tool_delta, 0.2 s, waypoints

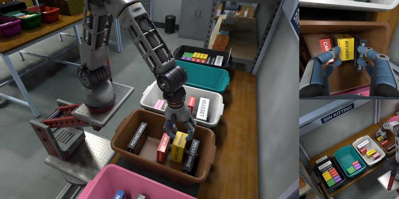R 125 580 485, 21 97 -9, 90 -23 -37, 41, tips 18 -29 147, 18 28 147, -18 29 147, -18 -29 146. Base. Camera 731, 0 64 77, 100 0 0

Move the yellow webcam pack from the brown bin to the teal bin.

R500498510500500499518t500491500i500509500m500509500r500491500 B500500500
